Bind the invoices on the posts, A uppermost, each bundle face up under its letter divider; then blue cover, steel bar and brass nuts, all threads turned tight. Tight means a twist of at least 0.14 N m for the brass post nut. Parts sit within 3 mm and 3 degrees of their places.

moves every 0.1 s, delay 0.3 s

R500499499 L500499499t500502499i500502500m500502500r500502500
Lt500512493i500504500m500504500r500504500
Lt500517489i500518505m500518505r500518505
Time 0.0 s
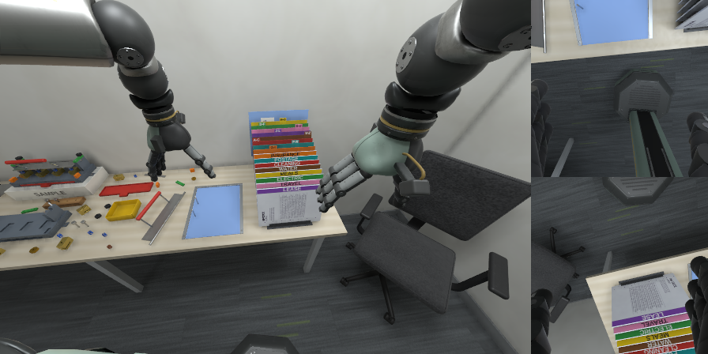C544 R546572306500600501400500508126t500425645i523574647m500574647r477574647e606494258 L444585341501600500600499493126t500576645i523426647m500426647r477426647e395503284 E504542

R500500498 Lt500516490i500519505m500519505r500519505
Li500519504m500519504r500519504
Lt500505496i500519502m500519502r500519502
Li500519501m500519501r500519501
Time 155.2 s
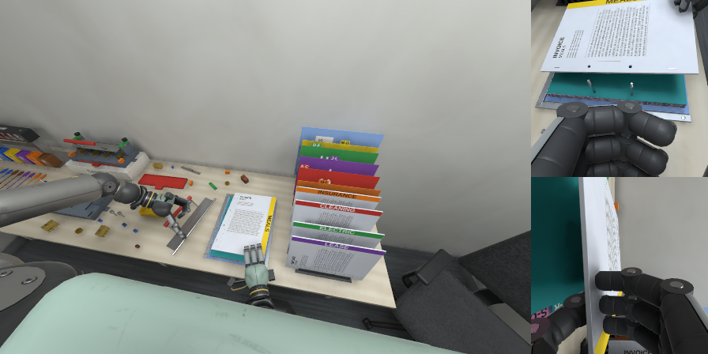C551 R488676307482518597494402517000t500474644i523489630m500490629r477490630e563642200 L426666337578563502490515402055t500595633i523522598m500522598r477522598e362570275 E510550

L501499499
hold
hold
hold
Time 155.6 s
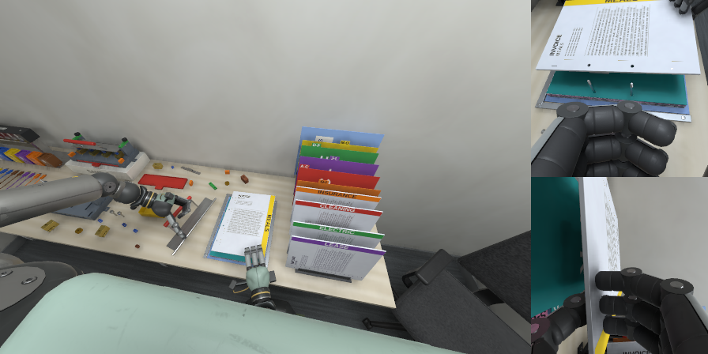C551 R488677307480512597495401511000t500474644i523489630m500490629r477490630e564642201 L426666337578563502490515402055t500595633i523522598m500522598r477522598e362570275 E510550

R498499499
R495500500
R490501500
R488502501
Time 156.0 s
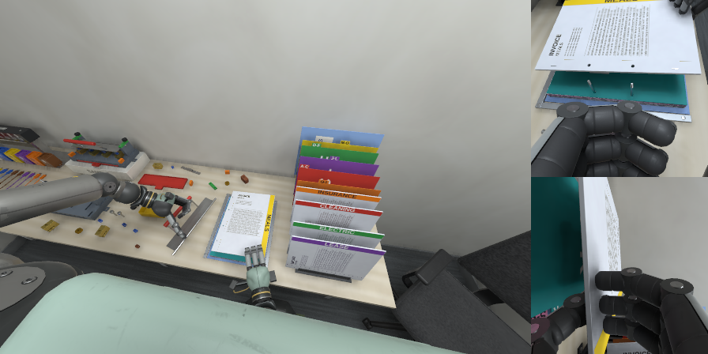C551 R488677307480512597495401511000t500474644i523489630m500490629r477490630e564642201 L426666337578563502490515402055t500595633i523522598m500522598r477522598e362570275 E510550

R490501501501501500500
R493500500
R497500499
hold
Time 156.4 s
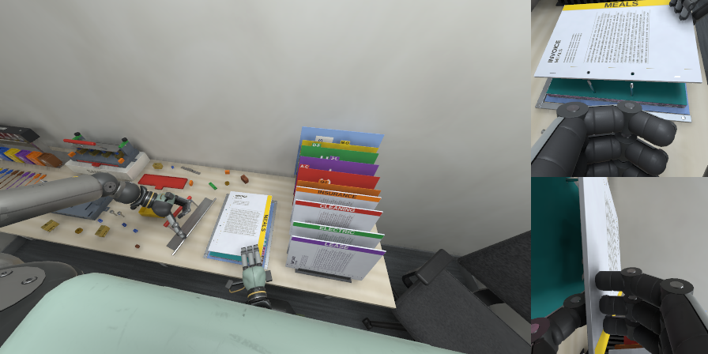C551 R484678307480512597495401511000t500474644i523489630m500490629r477490630e560642202 L426666337578563502490515402055t500595633i523522598m500522598r477522598e362570275 E510550

hold
hold
R501500499501499500500
R501502499
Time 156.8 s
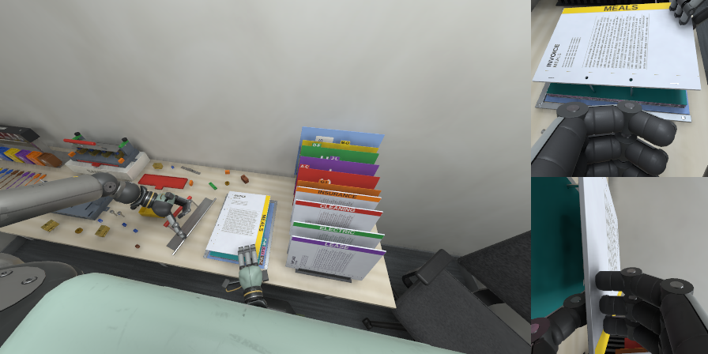C551 R482678307481512597495401511000t500474644i523489630m500490629r477490630e557642202 L427666337578563502490515402055t500595633i523522598m500522598r477522598e362570275 E510550

R501504499
R501506499
R501508499
R501507499
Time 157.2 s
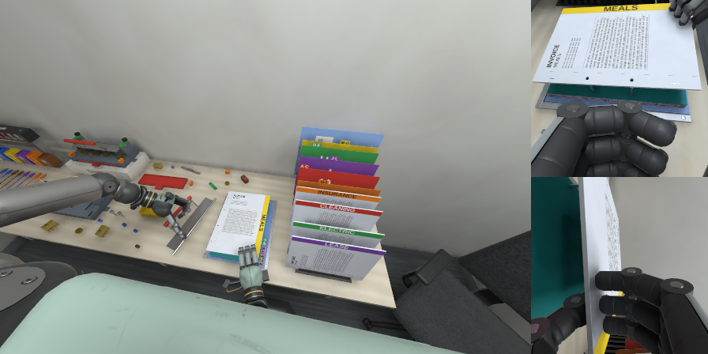C551 R482679307480512597494401511000t500474644i523489630m500490629r477490630e558642203 L426666337578563502490515402055t500595633i523522598m500522598r477522598e362570275 E510550

R501505499i500496493m500495494r500496493
R501502499i500495493m500494492r500495493
Ri500493492m500492491r500493492
Ri500489489m500489489r500489489
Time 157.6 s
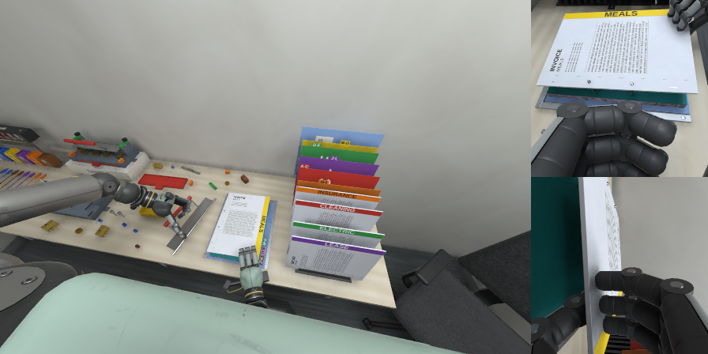C551 R482683307480512597495401511000t500474644i523489630m500490629r477490630e557642203 L426666337578563502490515402055t500595633i523522598m500522598r477522598e362570275 E510550

Rm500489490
Rm500489491
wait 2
R501502498
R501505499500500501500
R501507499499500501500
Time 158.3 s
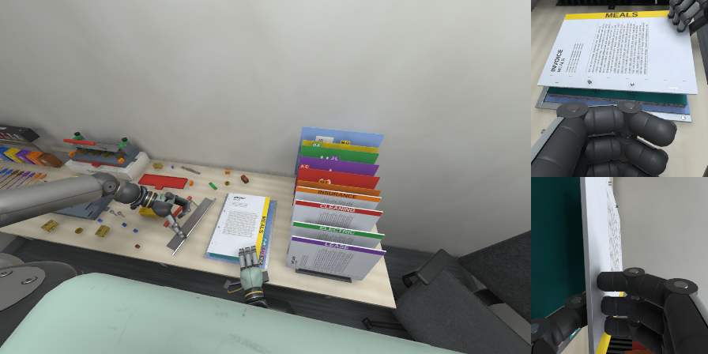C551 R482683307480512597495401511000t500476643i523491628m500491628r477491629e556642203 L427666337578563502490515402055t500595633i523522598m500522598r477522598e362570274 E510550

R501506499
R501503499500500500500
hold
hold
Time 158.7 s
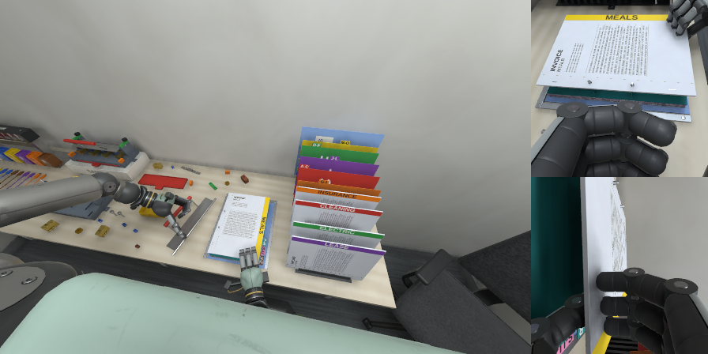C551 R482686308480513597495401513000t500476643i523491628m500491628r477491628e556642204 L427666337578563502490515402055t500595633i523522598m500522598r477522598e362570275 E510550

hold
R501494498
R501490498
R500492498
R500496497e501500502
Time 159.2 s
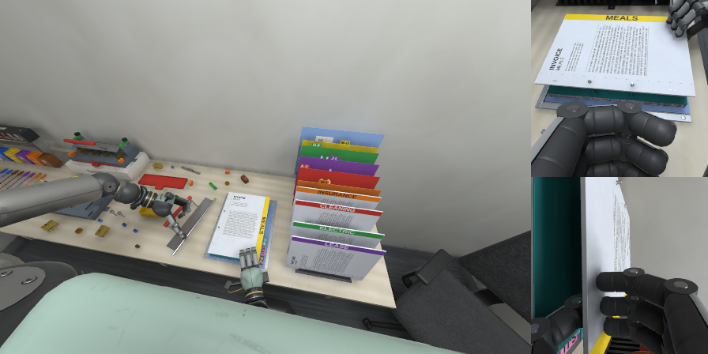C551 R482687308480514597495401513000t500476643i523491628m500491627r477491628e555642204 L427666337578563502490515402055t500595633i523522598m500522598r477522598e362570275 E510550

R501498499e501501504
R502499501
R500500500
hold
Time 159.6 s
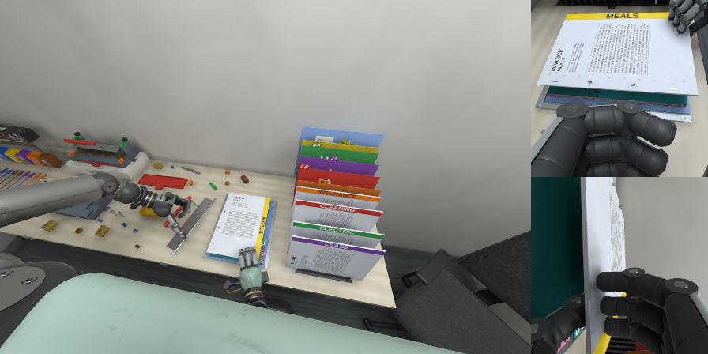C551 R482684307480514597495401513000t500476643i523491628m500491628r477491628e556642203 L427666337578563502490515402055t500595633i523522598m500522598r477522598e362570275 E510550

R501499498
R503499498
hold
R501500499
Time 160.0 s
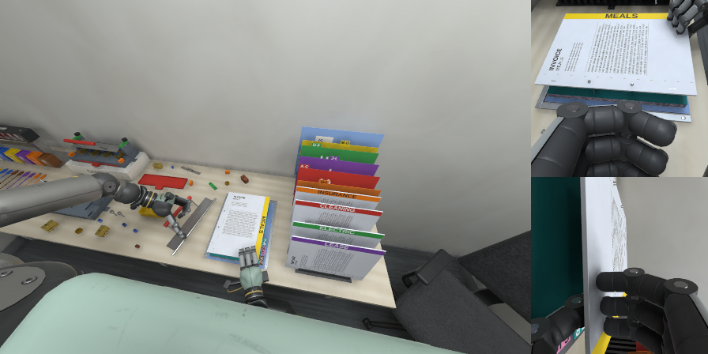C551 R482684308480514597495401513000t500476643i523491628m500491628r477491628e556643204 L426666337578563502490515402055t500595633i523522598m500522598r477522598e362570275 E510550

R501504499
R500506499
R500504499
hold
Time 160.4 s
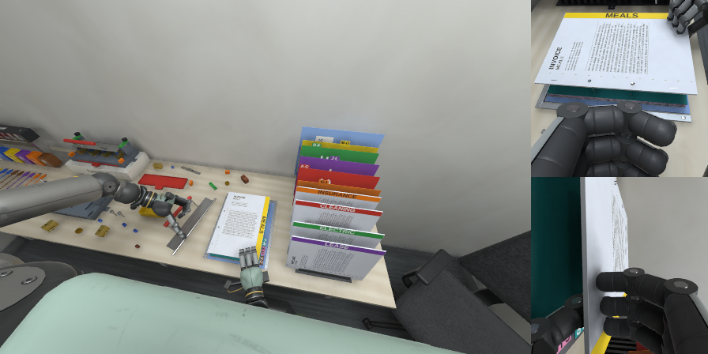C551 R482685308480514597495401513000t500476643i523491628m500491627r477491628e557643204 L427666337578563502490515402055t500595633i523522598m500522598r477522598e362570275 E510550

hold
R501499499500500501500t500524489i500497499m500497499r500497499
Rt500509498i500499500m500499500r500499500
Rt500499500i500500499m500500499r500500499
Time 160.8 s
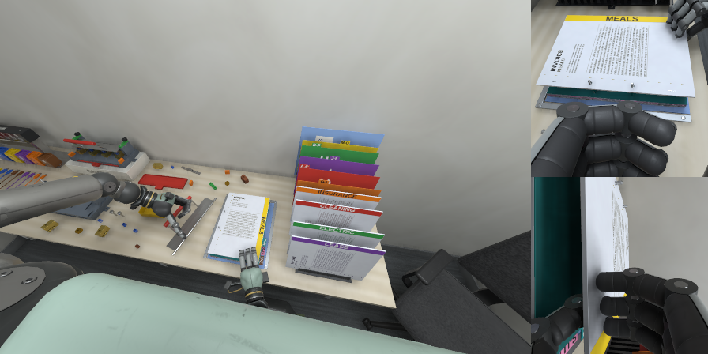C551 R482687308480514597495401513000t500476643i523491628m500491627r477491628e556643204 L427666337578563502490515402055t500595633i523522598m500522598r477522598e362570275 E510550

R501499498i500499499m500500499r500500499
R500499495t500499499i500500499
R499499490r500501500
R498498483t500499500i500510507m500509507r500510507
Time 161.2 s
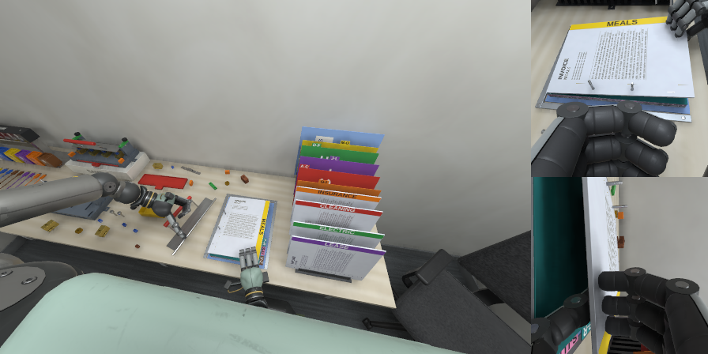C551 R482687308480514597496401514001t500474643i523492629m500492628r477492629e556643204 L426666337578563502490515402055t500595633i523522598m500522598r477522598e362570275 E510550

R498497477500500499500i500513508m500511508r500511508
R503496475501499498500i500510507m500509507
R511493475502497496500t500501501i500504503
R523489477504494492500t500502500 L503498498
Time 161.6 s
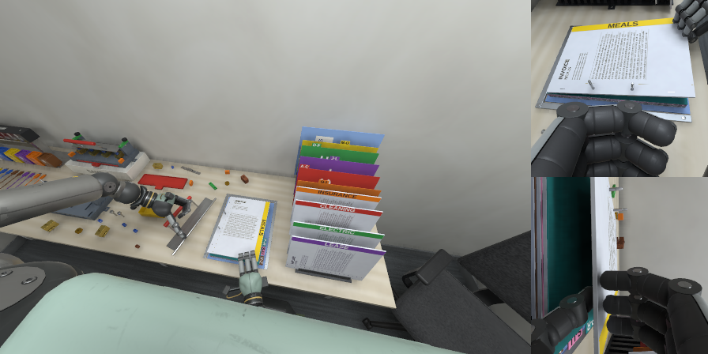C551 R481687302480514597496401513007t500471643i523497632m500496631r477497632e556642202 L427666337578563502490515402055t500595633i523522598m500522598r477522598e362570274 E510550

R535485481505492489500 L507496497500500499500
R543483483506490487500t500501500i500508504m500509505r500509505e563489501 L517491495501498498500
R544483483507489487500t500500501i500514507m500515508r500514508e566484504 L528485491501496496500
R546483484507490486500t500500501i500515508m500516508r500516508e563478504 L537480488502494494500
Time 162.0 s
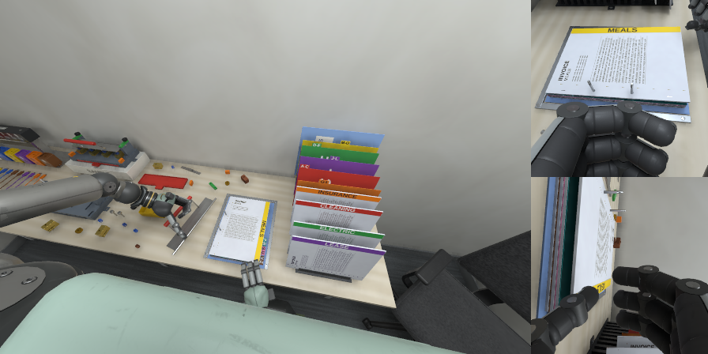C551 R488683293475513596485401509013t500471644i523503637m500502636r477503636e565640196 L427665337578563502490515402055t500595633i523522598m500522598r477522598e362570275 E510550

R547484486507490486500t500501500i500512505m500512505r500512505 L542478488502494492500
R549487488507490487500t500502500i500508503m500508503r500508503 L543480496502494492500
R551489490506490487500t500503501r500505502 L542485508502494493500
R553490491506490487500i500503501m500503501r500503501 L539490522502495494500
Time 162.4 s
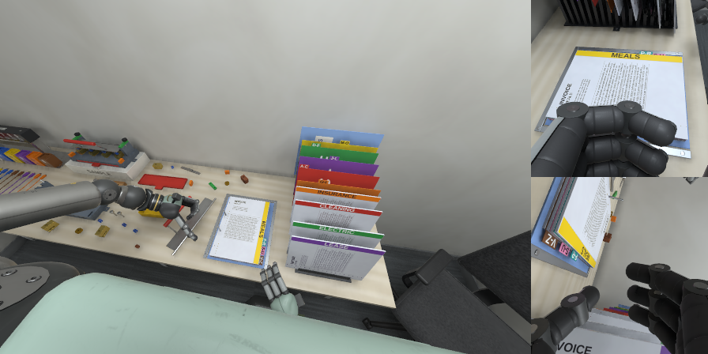C551 R507675286462511592464407496028t500472645i523517644m500517644r477517644e593633197 L440659333582557508498517401055t500595633i523522598m500522598r477522598e360567271 E510550

R552491491506491487500 L535496533502496495500e512518525
R552491491507491487500t500501500 L534498540502496496500e516520530
R552490491507490487500 L534498542502496496500e519521531
R551490491506490487500 L533499540501496496500
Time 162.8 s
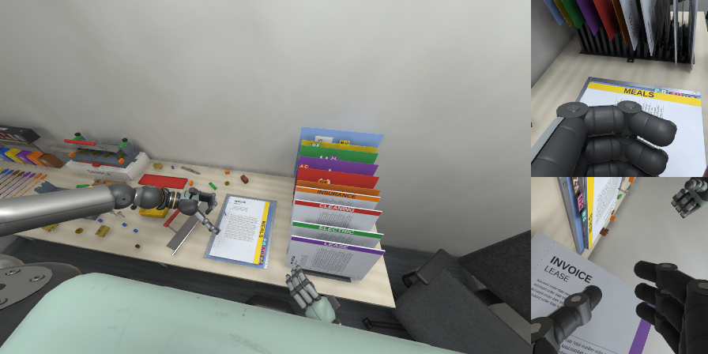C551 R529671281451512586448417482031t500474645i523523646m500523646r477523647e618617200 L457653339586548516507519402055t500595633i523522598m500522598r477522598e361570274 E510550

R551490490506491487500m500501500 L533498540501496496500
R551490490506491487500 L533498541502496496500
R551490490506490487500 L533499541502496496500
R551491493506490487500 L533499541502496496500
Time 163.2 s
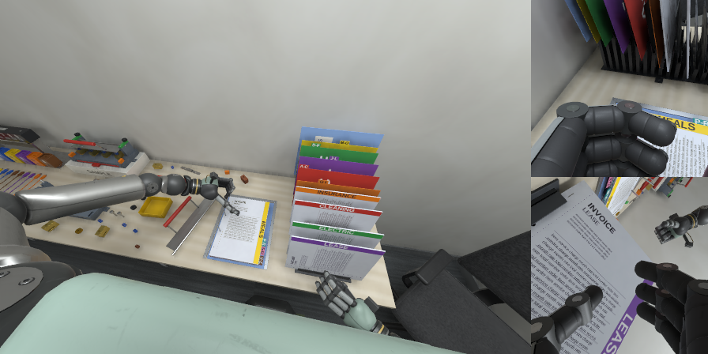C551 R551667277441515579436431466031t500475645i523523646m500523646r477523647e634595203 L472653358588542521514520403055t500595633i523522598m500522598r477522598e369580287 E510550

R551493497507490487500 L533499541502496496500e533516527
R552495502507490487500 L533498541501495496500e535514527
R551496506506490487500 L532498541501495496500
R550497509506490487500 L532498540502496496500
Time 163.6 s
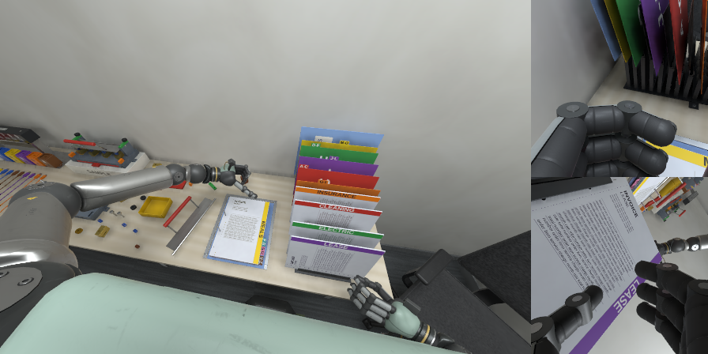C551 R574663273433522571430449450032t500475645i523523646m500524646r477523647e641575207 L487652377589536527520521404055t500595633i523522598m500522598r477522598e381589299 E510550

R550497512506490486500 L533498540502496496500
R547496516506491487500 L533499538502496496500
R541495520505492489500 L532500535502495496500
R529492529504494491500 L530503523501495495500
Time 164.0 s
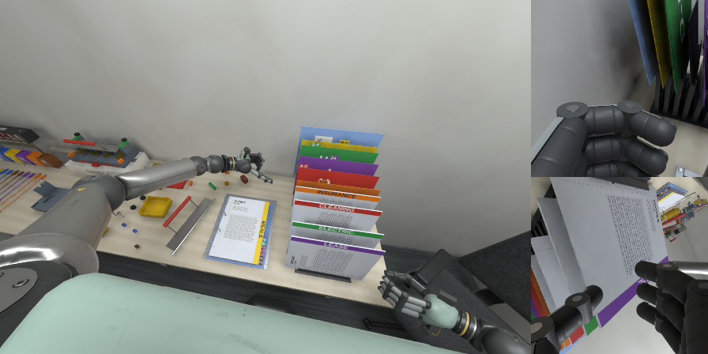C551 R596661276428529563431468435032t500475645i523523646m500524646r477523647e643563209 L501651395590529533527521406055t500595633i523522598m500522598r477522598e398595309 E510550

R519489539503496493500 L527505511501496495500
R511487545502497495500 L519506502501496497500
R507485548502497496500 L511503499502497498500
R506485549501497496500
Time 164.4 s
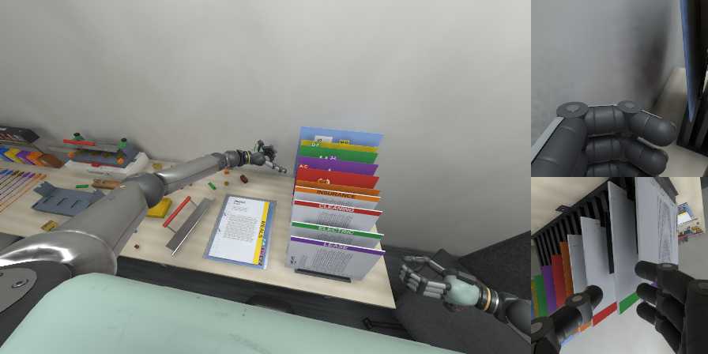C551 R612659287426536557435483426032t500475645i523523646m500524646r477523647e643560211 L515652408590523538534520408055t500595633i523522598m500522598r477522598e418601316 E510550

R507485550501498496500 L500500498
R507485549501498496500
R507485549501498496500
R507485549501498496500e496523539
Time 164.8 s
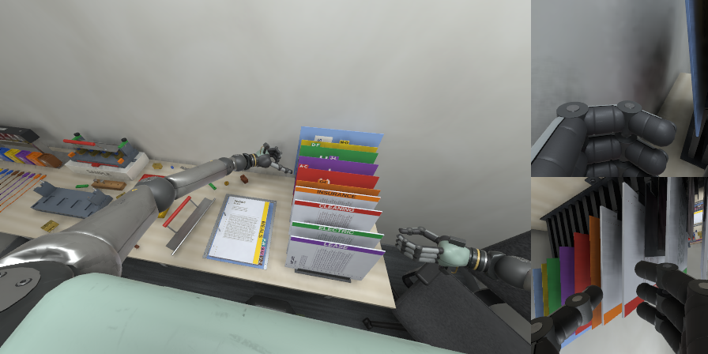C551 R617653309426539555437489423032t500475645i523523646m500524646r477523647e643566213 L520654409589520541537521410055t500595633i523522598m500522598r477522598e424605315 E510550

R507486549501498496500
R506485550501497496500 L499499499
R505485549501497496500
R504484549501498496500
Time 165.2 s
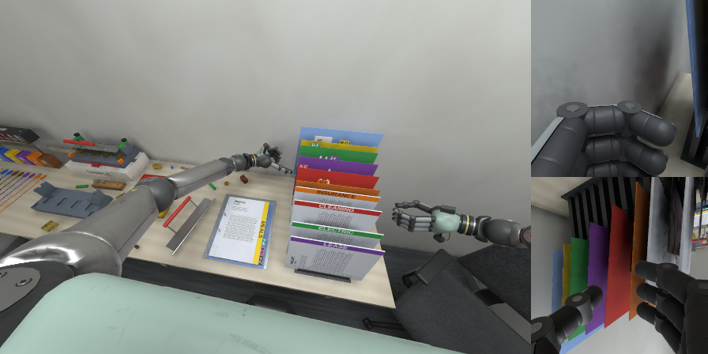C551 R621647331426542553439494421032t500475645i523523646m500524646r477523647e642577224 L520654409589520541538521410055t500595633i523522598m500522598r477522598e424605315 E510550

R502484549
R498483548
R496484544501500499500
R497488533
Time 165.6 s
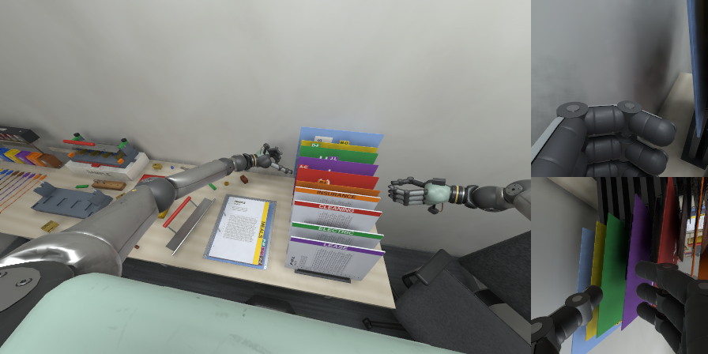C551 R623642353426544551443498418032t500475645i523523646m500524646r477523647e637580249 L520655408589520541537521410055t500595633i523522598m500522598r477522598e424605315 E510550

R497492519
R498495508500501499500
hold
hold
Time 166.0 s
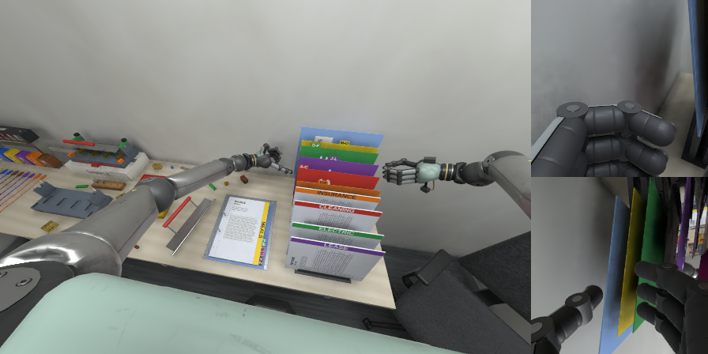C551 R623636370426544551443499418032t500475645i523523646m500524646r477523647e627575272 L520655408589520541538521410055t500595633i523522598m500522598r477522598e424605314 E510550

R498500497500500500500
hold
hold
hold
